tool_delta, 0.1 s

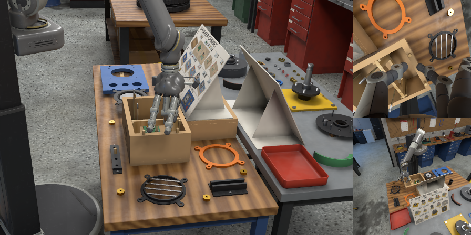R 14 718 1339, 6 99 -9, -32 -7 -94, 21, tips 0 -23 176, 30 122 159, 0 21 178, -30 123 159. Base. Camera 1694, 2 47 88, 100 -5 0

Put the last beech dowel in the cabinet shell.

R445514493501500498501t500500500i500503497m500501500r500502498 B500500500
